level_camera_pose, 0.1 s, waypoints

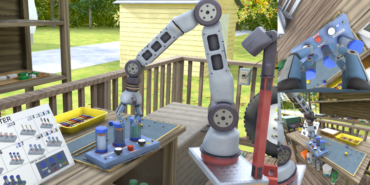R -43 495 1430, -12 99 -2, -97 -12 -22, 31, tips 18 -24 147, 18 23 147, -18 22 146, -18 -22 146. Base. Camera 670, 0 24 97, 100 -1 0
R489624607488599498403488478031t500500500i500500500m500500500r500500500 B500500500

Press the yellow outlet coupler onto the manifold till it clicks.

R489620608485599499401485496030i500500499m500501500r500499500
